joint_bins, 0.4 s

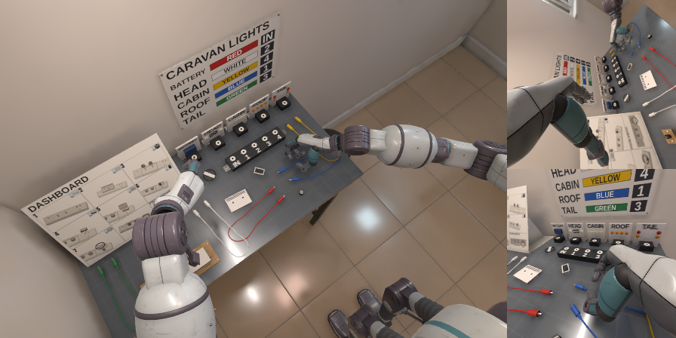R joints 60 32 -57 102 39 -48 62, 705 70 833, -8 60 -80, 99 13 0, 8, tips 24 38 134, 26 79 136, 8 54 93. L joints 49 68 -7 108 81 -66 -56, 710 484 1123, 52 25 -82, -43 90 0, 119, tips 21 14 152, 30 -130 154, 6 -130 154. Torso joints 482. Base. Camera 366 461 1911, 34 -22 -92, -53 -85 0

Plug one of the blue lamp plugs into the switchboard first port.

125 127 127 124 126 133 129 19 128 128 128 128 128 128 128 128 128 128 128 128 128 128 128 128 255 128 128 128 128 128 128 128 128 128 128 128 128 128
